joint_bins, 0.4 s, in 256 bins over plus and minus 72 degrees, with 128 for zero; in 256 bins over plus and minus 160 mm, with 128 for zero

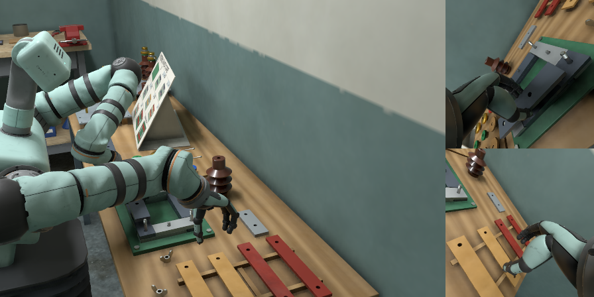R joints 75 127 -55 128 121 -51 27, 451 -373 950, 0 1 -100, 97 26 0, 54, tips 12 6 105, 18 72 105, 4 72 106. L joints 129 26 -88 131 -145 119 -91, 359 -22 865, 1 15 -99, -100 1 0, 34, tips 11 -17 104, 17 -63 105, 3 -64 105. Torso joints 122. Base. Camera 170 -1143 1493, 34 85 -40, 93 -37 -2

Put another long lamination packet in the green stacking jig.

128 128 128 128 128 128 128 171 128 128 128 128 128 128 128 128 128 127 127 127 128 127 128 129 59 128 128 128 128 128 128 128 128 128 128 128 128 128
